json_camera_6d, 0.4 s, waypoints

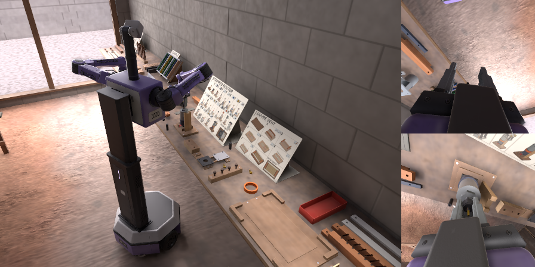R -126 -213 2109, 1 85 52, 84 27 -47, 22. L -604 -370 2287, 1 85 53, -97 -12 21, 52. Base. Camera 1131, -1 -85 -52
{"right": {"position": [-0.126, -0.213, 2.109], "rotation": [0.541, -0.447, 0.712, 0.841, 0.274, -0.467], "gripper": 0.022}, "left": {"position": [-0.604, -0.370, 2.287], "rotation": [-0.239, 0.516, -0.822, -0.971, -0.120, 0.207], "gripper": 0.052}, "base": [0.000, 0.000, 0.000]}

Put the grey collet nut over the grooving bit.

{"right": {"position": [-0.125, -0.209, 2.109], "rotation": [0.542, -0.448, 0.711, 0.841, 0.277, -0.466], "gripper": 0.000}, "left": {"position": [-0.604, -0.370, 2.287], "rotation": [-0.239, 0.516, -0.822, -0.971, -0.120, 0.207], "gripper": 0.052}, "base": [0.000, 0.000, 0.000]}
